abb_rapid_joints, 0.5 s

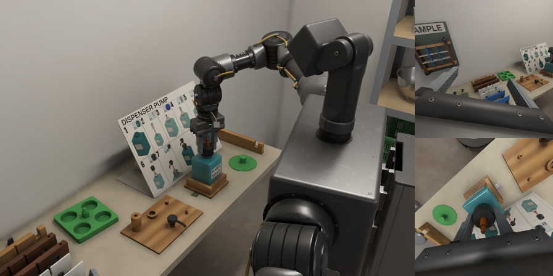R joints 102 57 -112 104 -77 3 172, 481 -427 942, 0 0 -100, 59 81 0, 45. L joints -12 47 55 139 -59 9 -117, 423 391 1168, 83 -56 -7, -54 -76 -36, 110. Torso joints 756. Camera 14 769 1758, 31 -80 -52, -93 -37 1
T_ROB_R: MoveAbsJ [102.2,57.4,-112.1,104.4,-76.9,3.3,172.4], vmax, fine, tool0;
T_ROB_R: g_MoveTo 45.0;
T_ROB_L: MoveAbsJ [-11.8,47.2,54.8,138.6,-59.2,8.5,-116.7], vmax, fine, tool0;
T_ROB_L: g_MoveTo 110.0;
Set_torso [756.1];

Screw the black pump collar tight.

T_ROB_R: MoveAbsJ [102.2,57.4,-112.2,104.4,-76.8,3.3,170.5], vmax, fine, tool0;
T_ROB_R: g_MoveTo 56.0;
